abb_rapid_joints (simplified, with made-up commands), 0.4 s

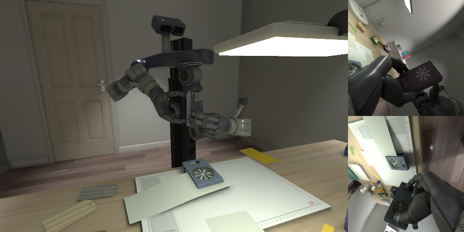R joints -30 79 -61 45 89 -56 145, 414 409 933, -15 99 -1, 0 -1 -100, 48, tips 15 3 124, 16 89 125, 6 44 75, -10 40 66, -22 39 60. L joints 90 14 -23 91 107 -80 22, 394 437 909, 56 -78 30, -81 -58 1, 48, tips 17 -16 124, 24 -79 125, 7 -79 125, -10 -43 56, -22 -42 51. Torso joints 424. Camera 861 749 1024, -75 -63 -20, -64 77 -3
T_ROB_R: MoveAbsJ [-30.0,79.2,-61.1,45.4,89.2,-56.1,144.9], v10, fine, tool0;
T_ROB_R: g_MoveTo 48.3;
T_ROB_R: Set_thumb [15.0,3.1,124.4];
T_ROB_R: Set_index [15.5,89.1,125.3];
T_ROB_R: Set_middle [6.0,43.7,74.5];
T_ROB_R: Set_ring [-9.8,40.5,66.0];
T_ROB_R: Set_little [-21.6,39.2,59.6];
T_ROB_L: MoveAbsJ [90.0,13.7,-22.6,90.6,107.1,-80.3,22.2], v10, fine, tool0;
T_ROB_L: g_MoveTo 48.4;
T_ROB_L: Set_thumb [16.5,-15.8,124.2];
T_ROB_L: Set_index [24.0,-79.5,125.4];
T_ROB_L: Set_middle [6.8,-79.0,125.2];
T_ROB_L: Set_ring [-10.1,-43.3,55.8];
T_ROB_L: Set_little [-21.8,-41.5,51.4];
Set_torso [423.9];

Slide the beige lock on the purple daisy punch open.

T_ROB_R: MoveAbsJ [-33.5,81.0,-59.9,38.3,90.3,-56.9,140.8], v80, fine, tool0;
T_ROB_R: g_MoveTo 46.8;
T_ROB_R: Set_thumb [14.9,4.5,124.4];
T_ROB_R: Set_index [14.7,89.4,125.3];
T_ROB_R: Set_middle [6.0,43.8,74.2];
T_ROB_R: Set_ring [-9.9,40.8,66.1];
T_ROB_R: Set_little [-21.3,38.4,59.6];
T_ROB_L: MoveAbsJ [89.5,13.2,-23.0,91.5,106.8,-80.1,22.2], v20, fine, tool0;
T_ROB_L: g_MoveTo 33.9;
T_ROB_L: Set_thumb [19.3,-59.6,109.2];
T_ROB_L: Set_index [21.8,-56.1,120.6];
T_ROB_L: Set_middle [5.5,-55.6,118.0];
T_ROB_L: Set_ring [-10.2,-43.6,55.6];
T_ROB_L: Set_little [-21.1,-40.7,52.1];
